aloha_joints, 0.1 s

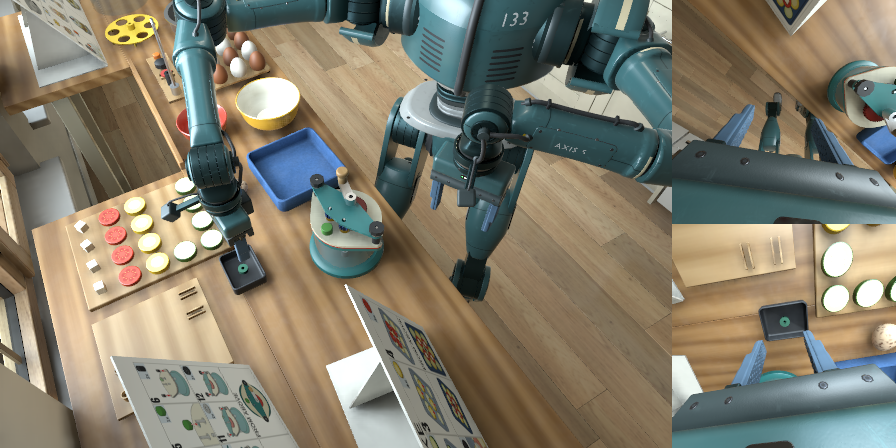R joints 99 49 -112 86 -83 76 70, 515 -301 107, 0 -1 -100, -56 -83 1, 53. L joints 95 29 -84 113 97 -97 74, 379 72 212, 0 1 -100, -16 -99 -1, 80. Torso joints 445. Base. Camera 921 92 869, -54 -25 -80, -38 92 -3
[1.653, 0.515, -1.461, 1.967, 1.699, -1.689, 1.300, 0.72, 1.736, 0.856, -1.960, 1.508, -1.450, 1.319, 1.214, 0.48, 0.445, 0.000, 0.000, 0.000]

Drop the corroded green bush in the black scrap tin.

[1.655, 0.514, -1.460, 1.966, 1.700, -1.690, 1.300, 0.72, 1.770, 0.858, -1.954, 1.510, -1.429, 1.357, 1.210, 0.54, 0.444, 0.000, 0.000, 0.000]
